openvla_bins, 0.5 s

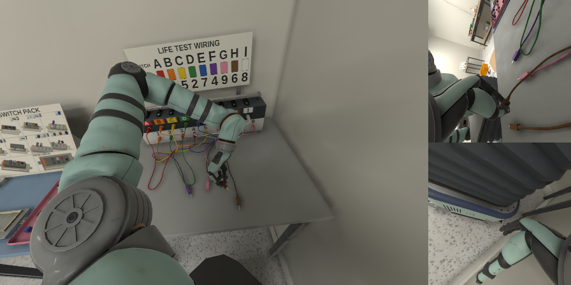R 315 881 432, 28 92 27, -18 -23 96, 81, tips 13 -10 103, 18 89 104, 3 90 105. L 28 137 485, 34 86 38, 79 -48 39, 2, tips 13 -29 104, 13 -50 106, 5 -38 54. Base. Head 41 37. Camera 1346, -10 -72 -69

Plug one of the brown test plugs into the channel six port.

128 128 128 128 128 128 255 128 128 128 128 128 128 128 128 128 126 103 140 121 78 81 2 128 127 127 128 129 127 128 128 128 128 128 128 128 128
